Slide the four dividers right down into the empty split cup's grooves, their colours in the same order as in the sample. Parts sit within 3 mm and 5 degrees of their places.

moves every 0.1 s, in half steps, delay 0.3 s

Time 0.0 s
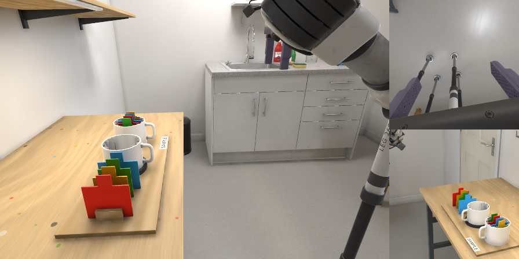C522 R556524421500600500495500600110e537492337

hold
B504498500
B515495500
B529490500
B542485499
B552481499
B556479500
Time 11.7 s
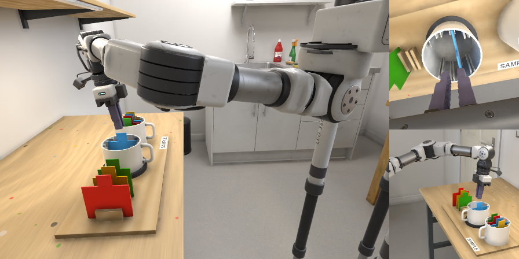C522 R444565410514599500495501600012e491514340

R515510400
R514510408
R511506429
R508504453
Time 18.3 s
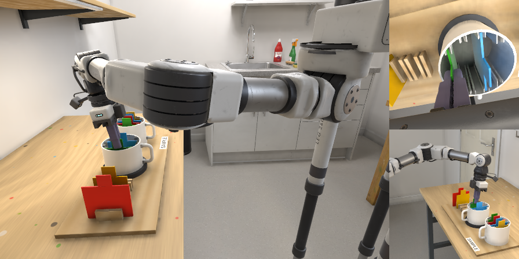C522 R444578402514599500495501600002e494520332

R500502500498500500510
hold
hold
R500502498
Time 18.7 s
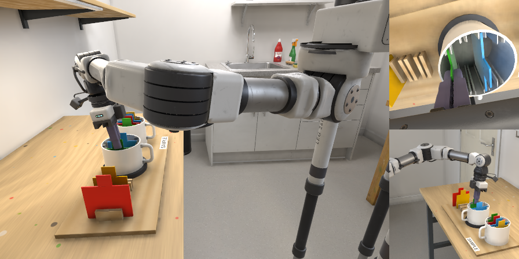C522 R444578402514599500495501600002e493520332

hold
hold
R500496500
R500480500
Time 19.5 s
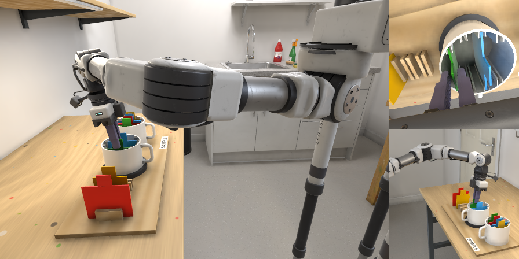C522 R444574401514599499495502600012e494518333

R511480427502500500500
R516500408
R517508404
R515510404
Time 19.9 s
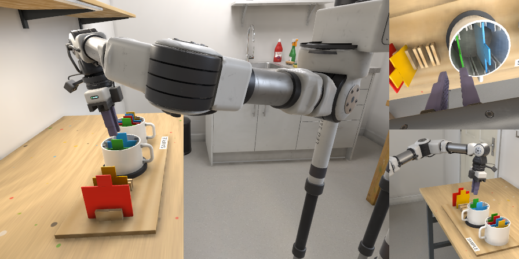C522 R445565396514599499495501600022e496514331

R514508408
R511508427
R509506451
R506502475
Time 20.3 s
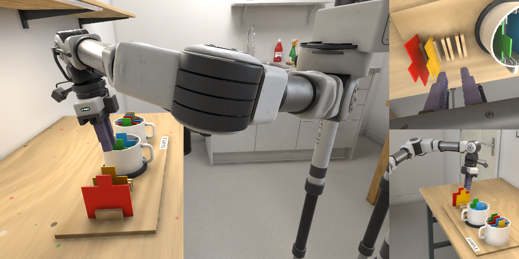C522 R448566376514599500495500600022e506515317

R501500492500500500500
hold
hold
R500514500
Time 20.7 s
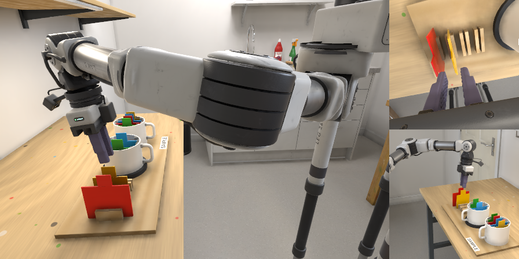C522 R449567367514599500495500600022e512516311

R500530500
R498540500
R500542500
R500540500
R500532500
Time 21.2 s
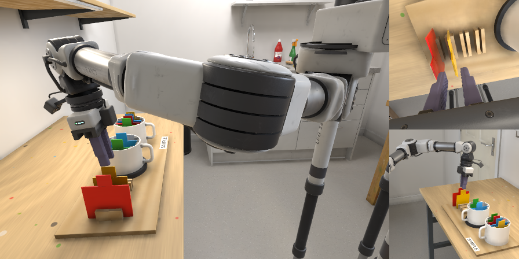C522 R449570367514599500495500600022e512517310

R500518500
hold
hold
R500500500500500500478
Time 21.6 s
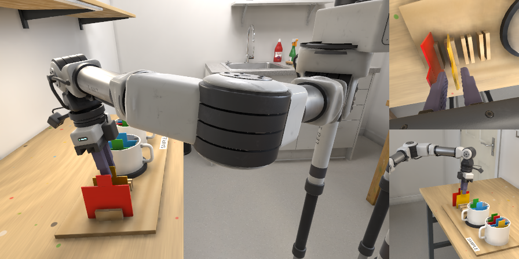C522 R449578367514599501495500600022e512521310

hold
hold
hold
hold
hold
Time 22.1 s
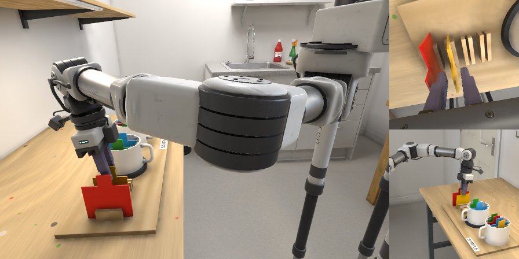C522 R449578367514599501495500600017e512522310

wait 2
R500478502
R500454504
R499430508
R499416516
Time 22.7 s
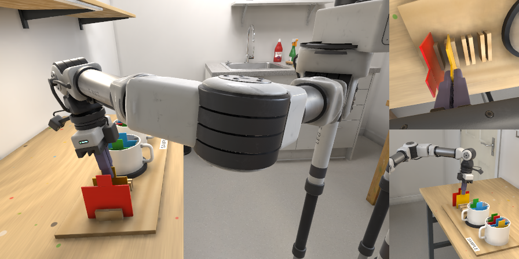C522 R449578367514599500495501600002e512522310

R497412534502500504500
R493416553501500508500e485448532
R492424567499500510500
R491434577499500510500
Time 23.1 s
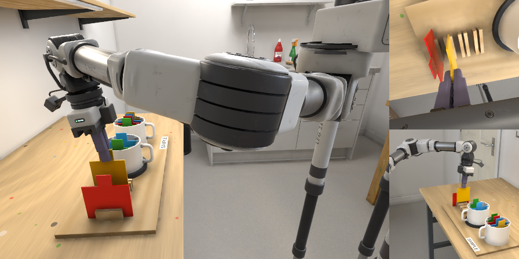C522 R449565368514599500495500600002e511515311

R492452585
R491468593
R491486599500500502500
R491498601
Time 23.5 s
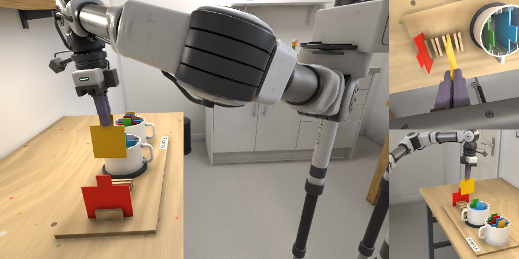C522 R447549381507600500495500600002e507505319

R491504599
R491504595
R493502577
R495500553
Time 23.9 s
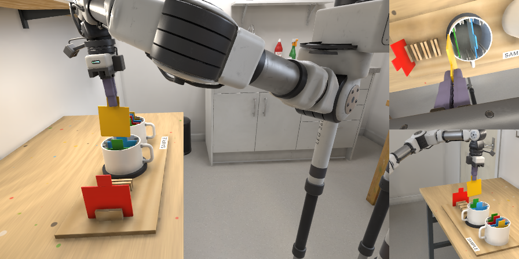C522 R446545401506600500495500600002e498502333

R498500526
hold
hold
hold
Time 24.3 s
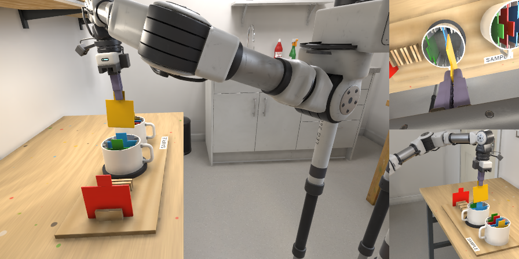C522 R444546419506600500495500600002e492502346

R498516498
R498530498
R498536498
R500530500
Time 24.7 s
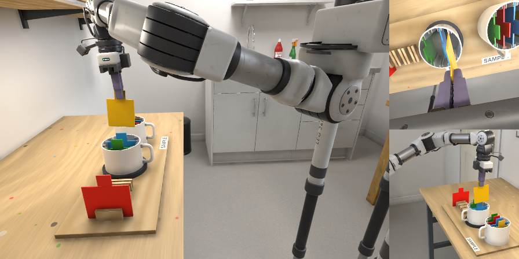C522 R444546419506600500495500600002e492502346

R500522500
R500516500
R502512500
R504510500
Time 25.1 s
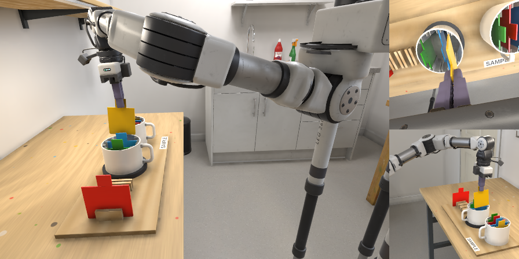C522 R444553419506600500495500600002e491506345

R502512500
R500516500
R500512500
hold
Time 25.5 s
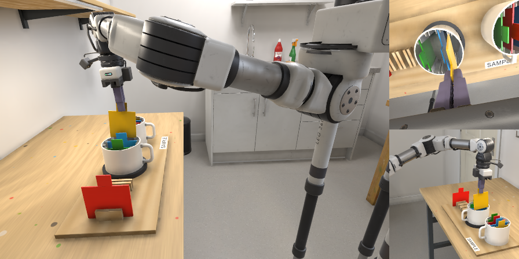C522 R444556419506600500495500600002e491507344

hold
R494520501497500492500
R486544501497500484500
R488562501
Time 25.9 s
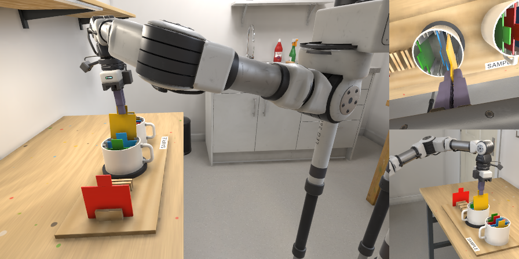C522 R444557419506600500495500600002e491508344

R494564499
R500558498500500500500
R500552498
R500542498
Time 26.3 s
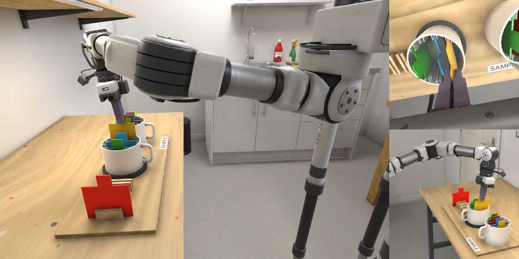C522 R443567419513599499495502600002e488513347

R500528498
R500514498
hold
hold
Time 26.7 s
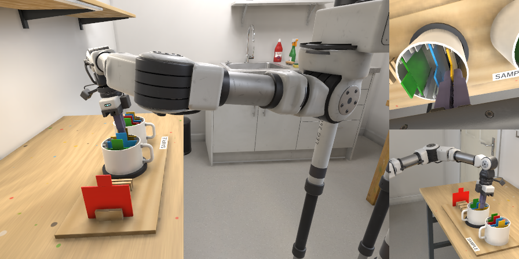C522 R443577419513599499495501600002e488518346

R500502498500498500510
hold
hold
R500502500498500500500
hold
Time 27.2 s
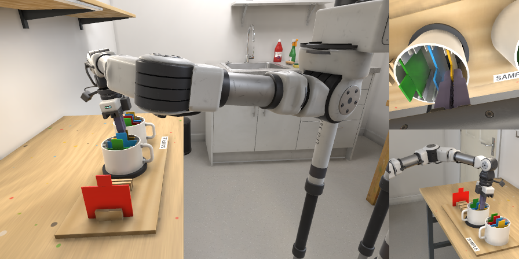C522 R443578419513599500495501600002e487519346

hold
R500486500
R500466500
R502446496
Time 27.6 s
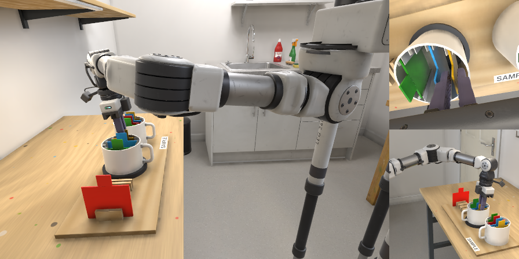C522 R443578419513599499495502600012e487519346

R501434490
R503442468500500500510
R508470433
R511494407e537490426
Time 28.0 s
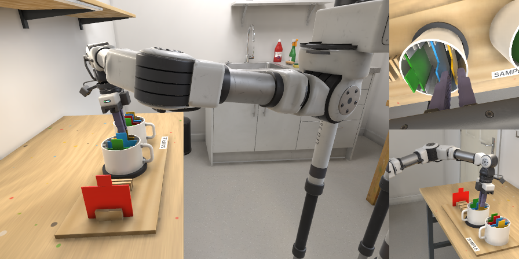C522 R443572419513599499495502600012e488516346

R512504396502500498500
R512504394
R512506394
R512506394
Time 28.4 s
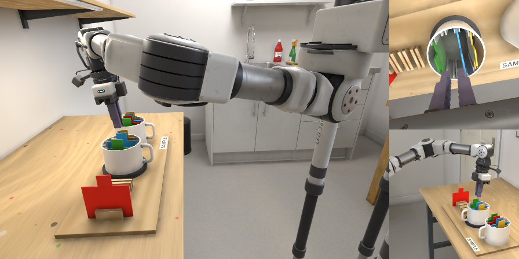C522 R444564404513599499494501600016e495512332

R512508396
R512508396
R512506396
R512504411500502500500
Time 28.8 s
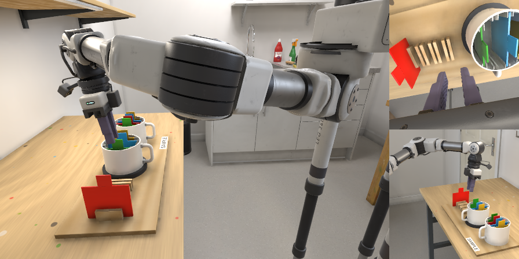C522 R447565381513599500494501600022e506513318

R510504433
R504502459500500498500
R500502482
R500500496500500500500
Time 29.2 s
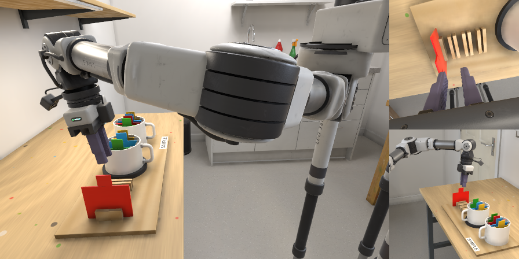C522 R449566363513599500495500600022e514514309

hold
hold
R500516502
R500530502
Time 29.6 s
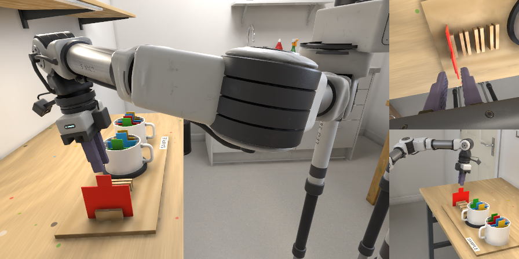C522 R450567358514599501495500600022e516515307

R500540500
R500542500
R500538500
R500532500
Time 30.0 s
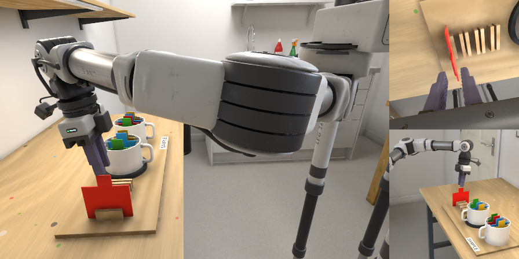C522 R450570358514599501495500600022e516516307

R500518500
hold
hold
R500500500500500500478
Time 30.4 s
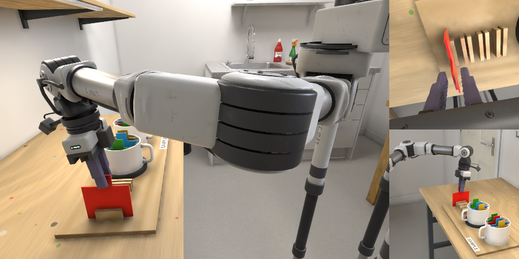C522 R450578358514599501495500600022e516520306

hold
hold
hold
hold
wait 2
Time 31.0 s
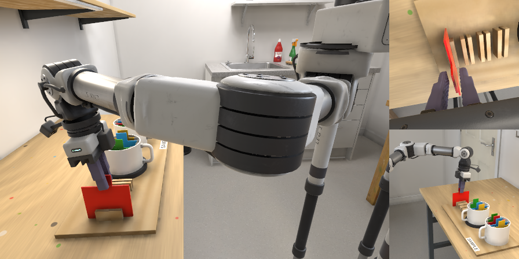C522 R450578358514599501495500600004e516521306

hold
R500474502
R498448504
R499422514
R497412530502500502500
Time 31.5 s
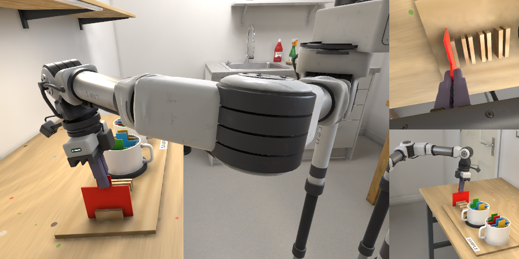C522 R450578358514599500495501600002e516520306

R493414553502500504500
R491424573500500504500e472452541
R490432587499500506500
R488438591499500506500
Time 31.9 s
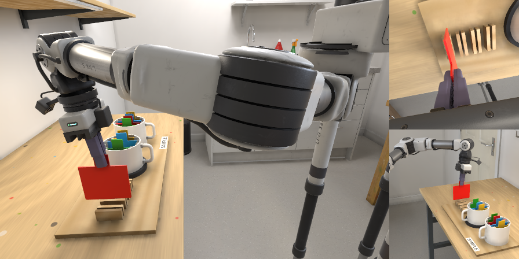C522 R449564361513599500495500600002e515514308

R489452597500500504500
R489466601500500504500
R490484607
R490496603
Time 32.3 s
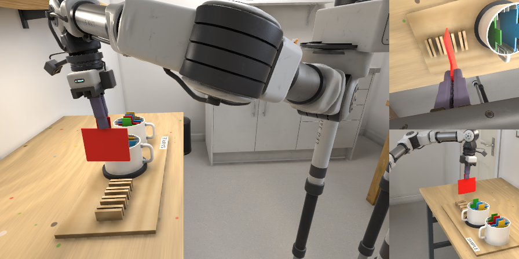C522 R447548380509600500495501600002e506503322

R490504585
R491504559
R497502530
R501500510502500500500
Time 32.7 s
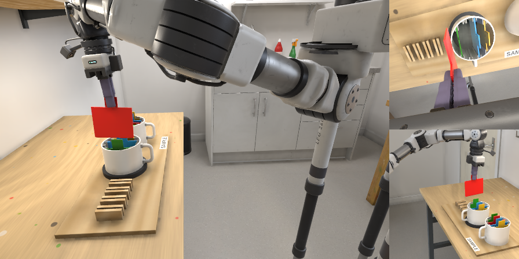C522 R445545400508600500495501600002e499502333

R500500500
hold
R500502500
R502516498
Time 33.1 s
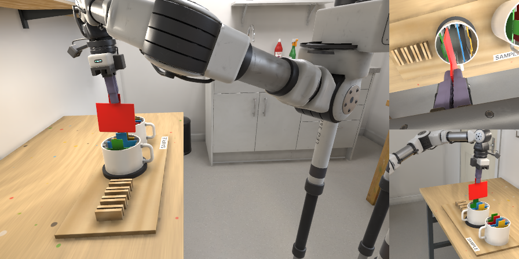C522 R444546408508600500495500600002e495502338

R502530496
R500536496
R500530500
R500522500
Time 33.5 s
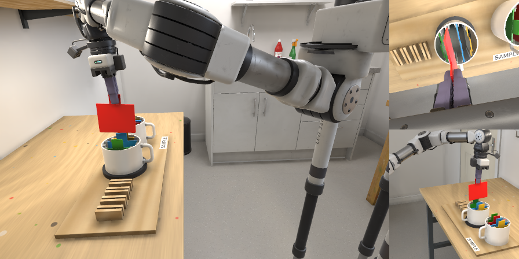C522 R444548407508600500495500600002e495503337

R500516500
R502512500
R504510500
R504512500
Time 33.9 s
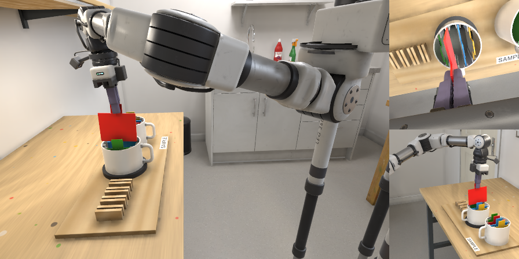C522 R444553407508600500495500600002e495505336

R502516500
hold
hold
hold
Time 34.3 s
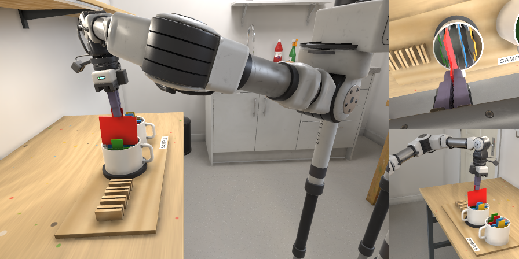C522 R445556407508600501495500600002e495507335

R494522499499498494500
R488544499499498490500
R490562501497498492500
R496564500
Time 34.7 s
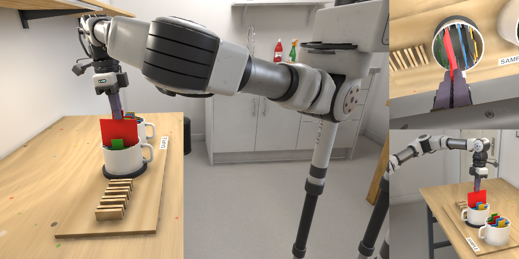C522 R445557407508600501495500600002e495507335

R500558498
R500552498500500500500
R500540498
R500528498
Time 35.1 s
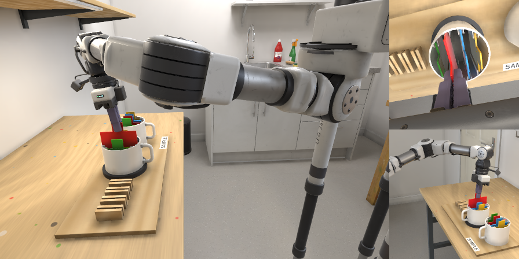C522 R444570407513599500494501600002e492515337

R500514498
hold
hold
R500500500
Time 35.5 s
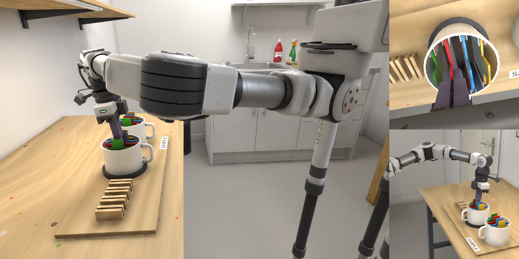C522 R444577407513599500495501600002e492518336

hold
hold
hold
R500500500500500500510
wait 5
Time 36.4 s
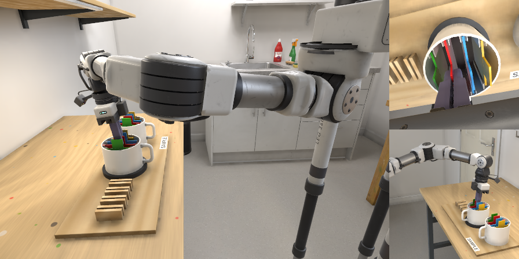C522 R444577407513599500495501600002e492518336

R500492500
R500470498
R502446498
R506426499
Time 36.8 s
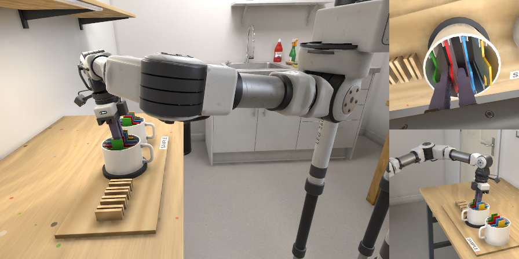C522 R444577407513599500494501600012e492518336

R516416502500500500540
R534410503500500500540
R546416502500500500540
R544432502500500500540
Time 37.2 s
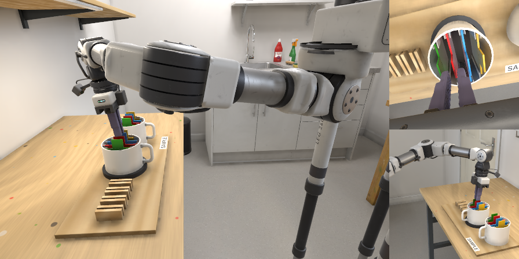C522 R444568407513599500494501600012e493513336

R530456503500500500540
R514480501500500498528
hold
hold
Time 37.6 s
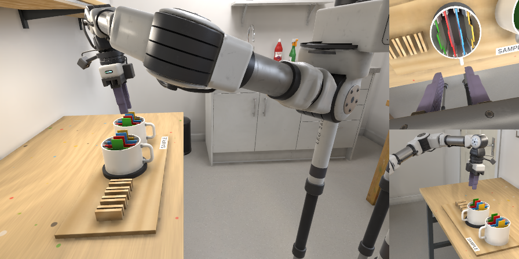C522 R453549408512599500494501600049e497503334

hold
hold
hold
hold
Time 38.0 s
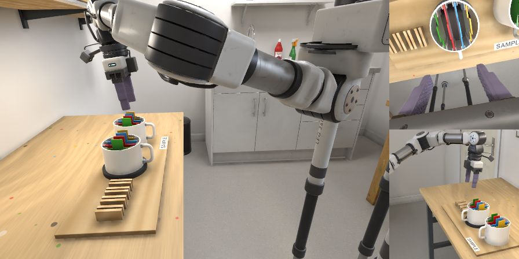C522 R454548407513599500494501600070e497503334

hold
hold
hold
hold
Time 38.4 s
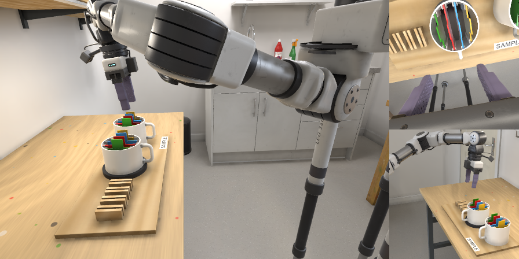C522 R454548408513599500494501600070e497503334

hold
hold
hold
hold
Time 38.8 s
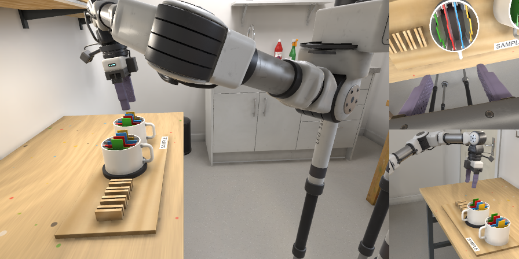C522 R454548408513599500494501600070e497503334

done
